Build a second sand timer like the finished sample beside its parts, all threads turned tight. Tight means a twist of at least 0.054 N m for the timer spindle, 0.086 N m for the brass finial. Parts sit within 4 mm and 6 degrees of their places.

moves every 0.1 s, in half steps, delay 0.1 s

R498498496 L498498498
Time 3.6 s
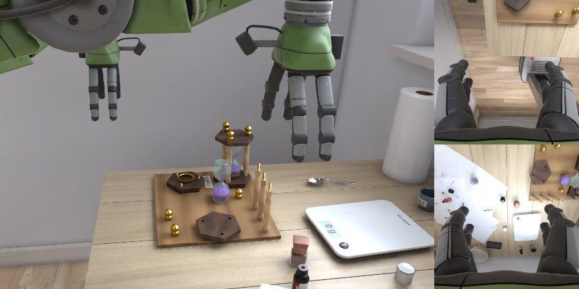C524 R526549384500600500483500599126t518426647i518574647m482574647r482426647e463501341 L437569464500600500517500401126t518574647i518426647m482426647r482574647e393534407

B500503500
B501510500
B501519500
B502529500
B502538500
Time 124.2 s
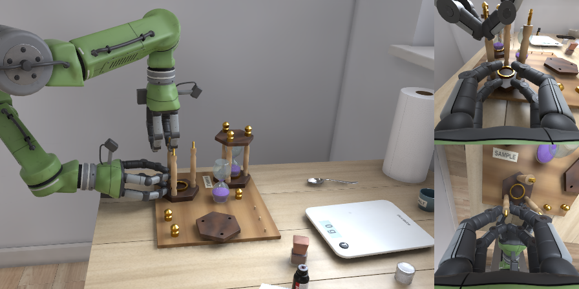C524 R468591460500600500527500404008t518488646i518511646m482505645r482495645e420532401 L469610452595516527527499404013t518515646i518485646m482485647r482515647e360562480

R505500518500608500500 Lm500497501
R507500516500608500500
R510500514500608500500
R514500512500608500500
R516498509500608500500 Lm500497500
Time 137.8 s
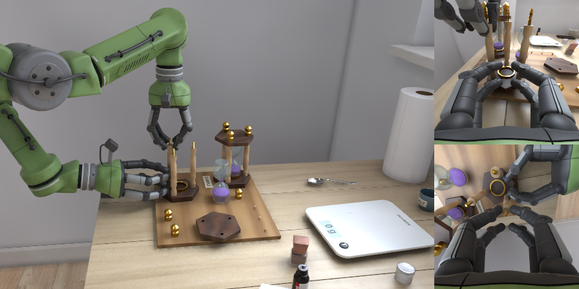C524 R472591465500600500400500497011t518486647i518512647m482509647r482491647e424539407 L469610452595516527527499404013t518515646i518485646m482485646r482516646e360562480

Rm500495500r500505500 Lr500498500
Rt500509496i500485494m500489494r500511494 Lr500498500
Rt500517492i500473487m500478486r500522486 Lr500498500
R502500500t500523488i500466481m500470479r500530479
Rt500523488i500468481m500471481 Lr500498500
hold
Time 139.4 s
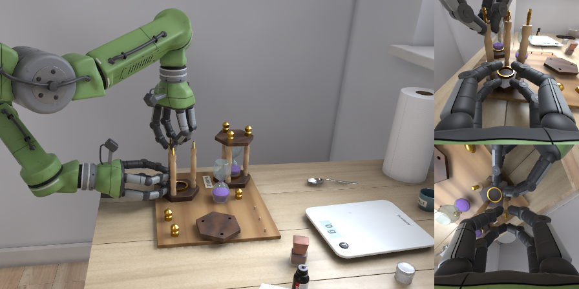C524 R475591465500600500415500552005t518489645i518509646m482505645r482495645e426540407 L469610452595516527527499404013t518515646i518485646m482484647r482513647e360562480

R504500500500502500500 Lr500501499
Lm500502499r500501500
hold
Lr500502501
hold
Lm500503499
Lr500502501
Rt500511495i500483492m500485492r500515492
Rt500501500i500499500m500499500r500501500 Lr500502501
Rt500499500i500501500m500501500r500499500 Lm500504499r500503501
Rt500499500i500501500m500501500r500499500 Lr500503502
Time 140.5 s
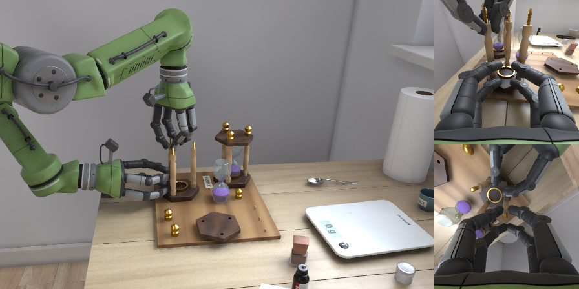C524 R475591465500600500416500554007t518488646i518511646m482506646r482494646e426540407 L469610453595516527527500404013t518515646i518485646m482484647r482514646e360562480

Rt500498499i500501499m500501499r500499499
Rt500498499i500502499m500502499r500498499
R500500500t500494500i500505499m500509500r500491500
Ri500506500m500509501r500491501
Rt500497501i500504501r500492501 Lm500503499
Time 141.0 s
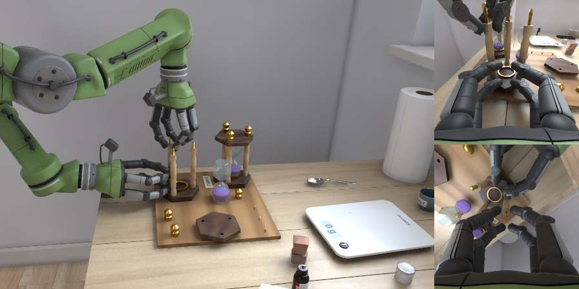C524 R475591465500600500416500554019t519481646i518516646m482514645r482486646e426540407 L469610453595516527527499404013t518515646i518485646m482485647r482515647e360562480

Rt500501501m500504501
hold
hold
hold
R500500500500488500500 Lr500501500
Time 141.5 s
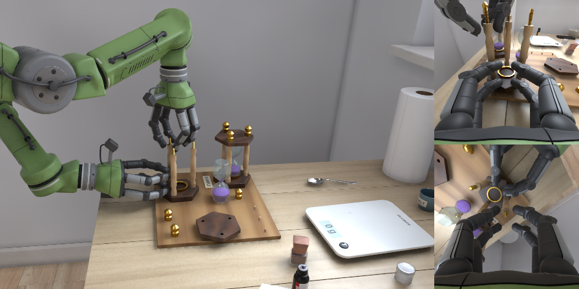C524 R475591465500600500416500554020t519482647i518518646m482517646r482483646e426540407 L469610453595516527527499404013t518515646i518485646m482486646r482516647e360562480

R498500502500474500500
R496500502500458500500
R494500502500446502500t500503500i500497500m500498500r500502500 Lm500501500r500499500
R494502500500450502500t500505500i500495500m500496500r500504500 Lr500499500
R496500500500466500500t500505500e496490498 Le500502500
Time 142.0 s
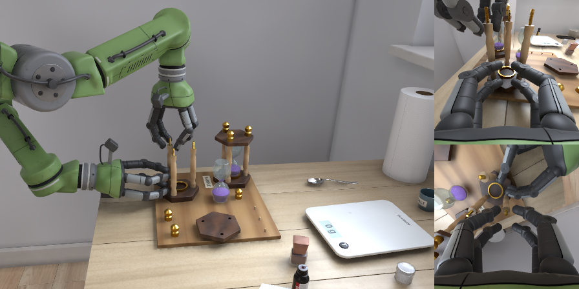C524 R474591466500600500403500523017t519484647i518517647m482517646r482483646e425540407 L469610453595516527527499404013t518515646i518485646m482486646r482516647e360562480

R498502500500484500500t500505500i500495500m500496500r500504500
Rt500501500i500495500m500496500r500504500
Ri500499500m500496501r500504501 Lr500498499
R502500500500500500500t500499499i500500499m500496500r500504500 Lm500500501
Rm500495500r500505500
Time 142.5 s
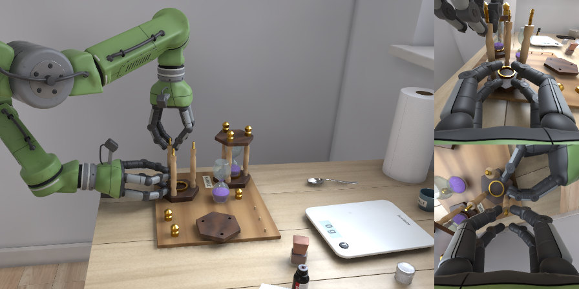C524 R473591466500600500401500512011t519486647i518513647m482511647r482489647e425538407 L469610452595516527527499404013t518515646i518485646m482486646r482516647e360562480

Rm500494500r500506500
R500500498 Lm500499500
Rt500511496i500484494m500486493r500514493 Lr500497499
Rt500522490i500469484m500471481r500529481
Rt500529483i500461474m500462470r500538470 Lr500497500
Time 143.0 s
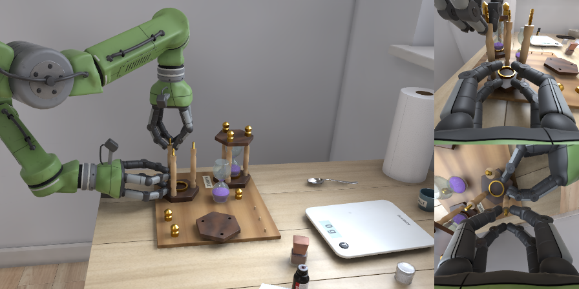C524 R473591466500600500401500512008t519487646i518511646m482505647r482494646e425538407 L469610452595516527527499404013t518515646i518485646m482486646r482516646e360562480

Rt500522488i500470482m500471480r500529480
Rt500507497i500489496m500490495r500510495
Rt500498500i500501500m500501501r500499501
Rt500498500i500502500m500502501r500498501
Rt500498500i500502500m500502500r500498500 Lm500499500
Rt500498500i500502500m500502500r500498500 Lm500499500
Rt500495500i500506500m500507500r500493500 Lm500499501
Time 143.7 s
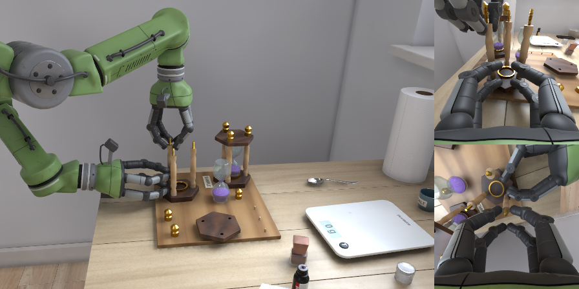C524 R473591466500600500401500512012t519485646i518514646m482508647r482492647e425538407 L469610452595516527527499404013t518515646i518485646m482485646r482515647e360562480

Rm500510500r500490500
Rt500498500i500504500 Lr500498499
Ri500500501
hold
Ri500499500
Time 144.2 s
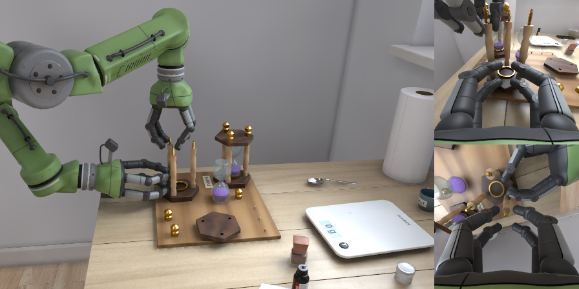C524 R473591466500600500401500512021t519481646i518518647m482518647r482482647e425538407 L469610452595516527527499404013t518515646i518485646m482485647r482515647e360562480

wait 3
Lr500499499
Rt500504500i500496500m500495500r500505500
Lr500499500
Rt500504500i500496500m500495500r500505500
R502500498t500504500i500496500m500495500r500505500
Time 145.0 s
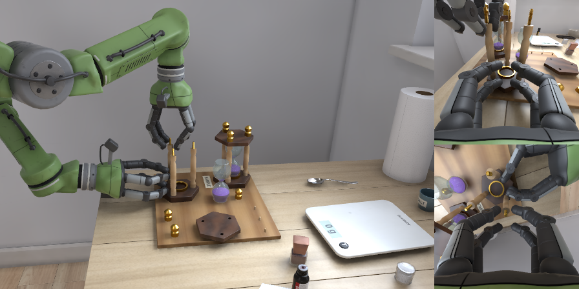C524 R473591466500600500401500512015t519484646i518515646m482515647r482485647e425538407 L469610452595516527527499404013t518515646i518485646m482485647r482515646e360562480

Rt500504500i500496500m500495500r500505500
Rt500499500i500496500m500495500r500505500
Ri500501500m500495500r500505500
Ri500501500m500495500r500505500
Rt500511496i500485493m500487493r500513493
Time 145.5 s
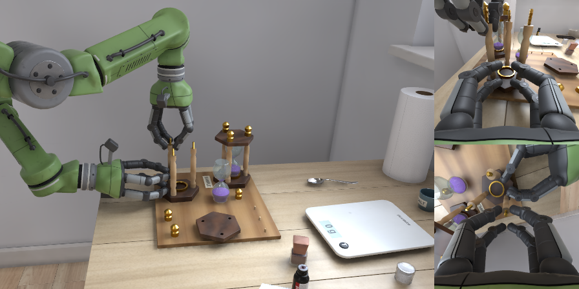C524 R473591465500600500401500512011t519485646i518513647m482508647r482492647e425538407 L469610452595516527527499404013t518515646i518485646m482485647r482515647e360562480

Rt500522490i500469484m500473483r500527483
Rt500529484i500459473m500463471r500537471
Ri500461473r500536473
Ri500461473m500464473 Lr500499500
Rt500528484 Lr500499500
Lr500499500
Lr500500499
Lr500500499
Lr500500499
Lr500500501
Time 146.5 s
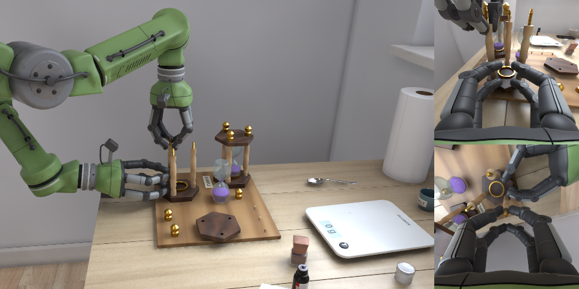C524 R473591465500600500401500512006t519489646i518511646m482505645r482495645e425538407 L469610453595516527527499404013t518515646i518485646m482485647r482515646e360562480

hold
hold
R504500500500512500500
R506500500500526500500
R508500498500542500500
R510500496500554500500
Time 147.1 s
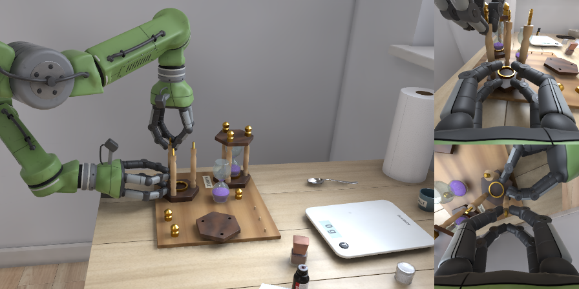C524 R474591465500600500402500521006t518489646i518511646m482505645r482495645e425539407 L469610452595516527527499404013t518515646i518485646m482485647r482515647e360562480

R508500498500548500500t500525486i500464477m500467477r500533477
R506500498500534500500t501519490i500471484m500475484r500525484
R504500498500518500500t501518491i500473485m500476485r500524485 Lr500501500
Rt501521489i500469482m500472482r500528482
Rt501524487i500466479m500469479r500531479
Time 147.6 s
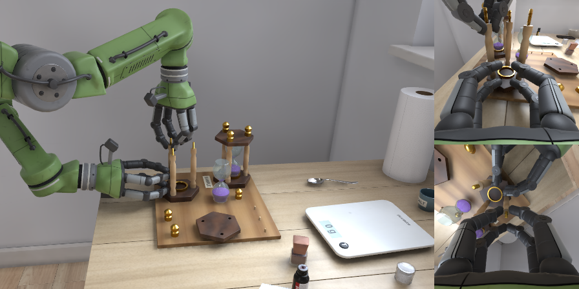C524 R475591465500600500415500553006t518489646i518511646m482505645r482495645e426540407 L469610452595516527527499404013t518515646i518485646m482484647r482514647e360562480

Rt500526485i500462475m500466475r500534475 Lr500502500
Rt500527483i500461473m500464473r500536473 Lm500501499
Rt500527484
Ri500462474r500535474
Lr500503501
Rt499520489i500469482m500472482r500528482
Rt500507497i500489495m500489495r500511495
Rt500499500i500501500m500501500r500499500 Lm500502500r500503502
Rt500499500
Rt500499500i500501500m500501500r500499500 Lr500503502
Rt500498500i500501500m500501500r500499500
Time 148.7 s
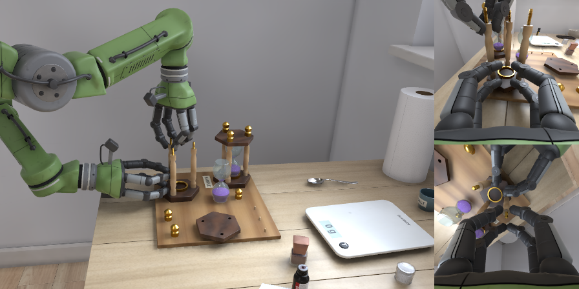C524 R475591465500600500416500554009t519488646i518513646m482507646r482493646e426540407 L469610453595516527527499404013t518515646i518485646m482484647r482514647e360562480

Rt500495500i500504500m500506500r500494500 Lm500502499r500503501
Rt499493500i500505499m500509500r500491500 Lr500503501
Rt499495501i500505500m500509501r500491501
Rt500499501i500502501
Ri500501501
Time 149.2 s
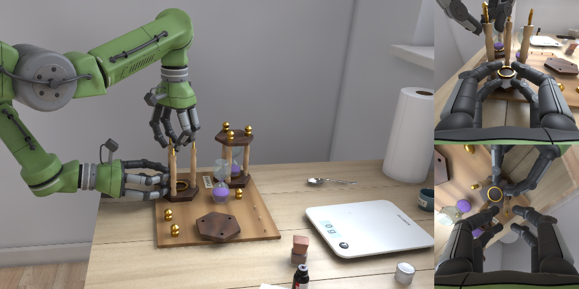C524 R475591465500600500416500553021t518481646i518518646m482516646r482484646e426540407 L469610453595516527527499404013t518515646i518485646m482485646r482515647e360562480

hold
Rt500501500m500501500r500499500 Lr500502500
Lm500501500
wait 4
Lr500500501
Lm500499500
R500490500 Lm500499501
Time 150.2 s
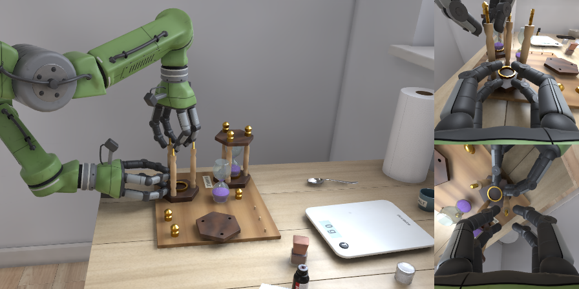C524 R475591465500600500416500553020t519482647i518518647m482518647r482482647e426540407 L469610453595516527527499404013t518515646i518485646m482486646r482516647e360562480

R502476500t500498500i500501500m500502500r500498500
R510456496t500492500i500507500m500508500r500492500 Lr500499500
R520442491t500488500i500511500m500512500r500488500 Lm500499501
R541440483500496500500
R563448474500492500500 Lr500499499
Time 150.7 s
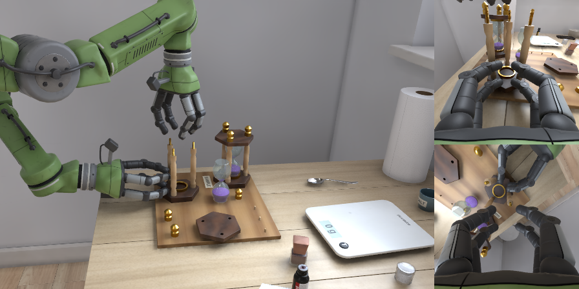C524 R478581464500600500415500553037t519473647i518526647m482526647r482474647e427536408 L469610452595516527527499404013t518515646i518485646m482486647r482516647e360562480

R579468467500490502500 Lm500498500
R587492465500488502500
R583522465500490500500
R571544470500492498500 Lm500498501
R551556478500494498500 Lr500499500
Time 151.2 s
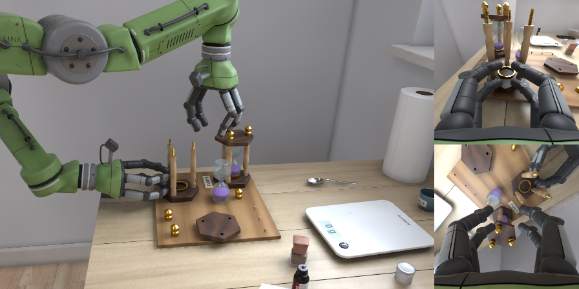C524 R499578455499600500411499545043t519470647i518529647m482530647r482470647e440528407 L469610452595517527527499404013t518515646i518485646m482485646r482516646e360562480

R532556487500496498500
R514544496
R504528498 Lr500499500
R500512500
hold
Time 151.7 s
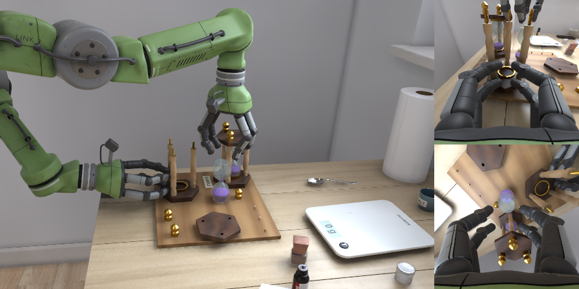C524 R505589453500600500410500543043t519470647i518529647m482530647r482470647e444530407 L469610452595517527527499404013t518515646i518485646m482485646r482515646e360562480

Lr500498500
hold
Lm500498501
Lr500499500
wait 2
R500506498
R500512498 Lm500498501
R500520498
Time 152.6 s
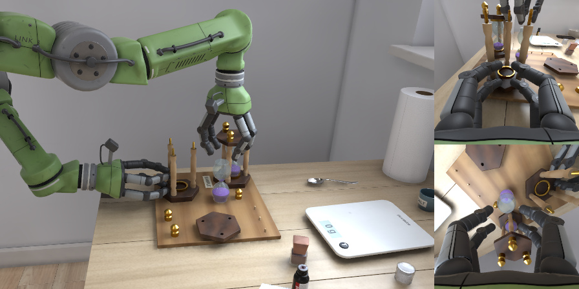C524 R505590453500600500410500543043t519470647i518529647m482530647r482470647e444530407 L469610452595516527527499404013t518515646i518485646m482485647r482515647e360562480

R500522500t500503500i500496500m500497500r500503500
R500520500t500505500i500494500m500495500r500505500
R500512500t500505500m500495500r500505500
R500506498t500505500i500494500m500495500r500505500
Rt500505500i500494500m500495500r500505500
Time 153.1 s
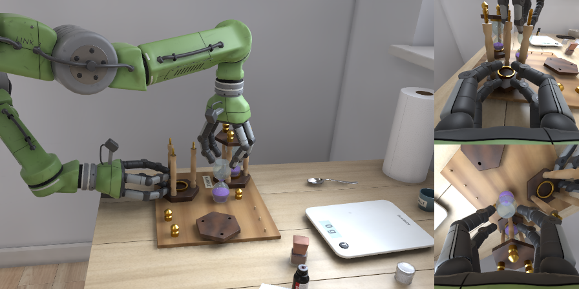C524 R505594453500600500410500543033t519475647i518524647m482525647r482474647e444532407 L469610452595516527527499404013t518515646i518485646m482485647r482515647e360562480

Rt500505500i500494500m500495500r500505500 Lm500499501
Rt499500500i500499500m500495500r500505500
R500502500m500495500r500505500
Rt500500499m500495500r500505500 Lr500500499
Ri500499499m500495500r500505500
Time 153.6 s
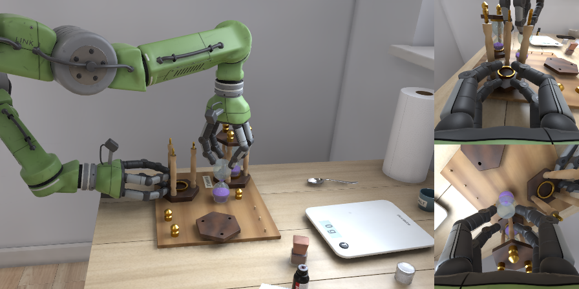C524 R505595453500600500410500543030t518476647i518522648m482519647r482481647e444532406 L469610452595516527527499404013t518515646i518485646m482485647r482515647e360562480

Rm500495500r500505500
Rm500495500r500505500
Rm500495500r500505500
Rm500495500r500505500
Rm500494500r500505500 Lr500500501
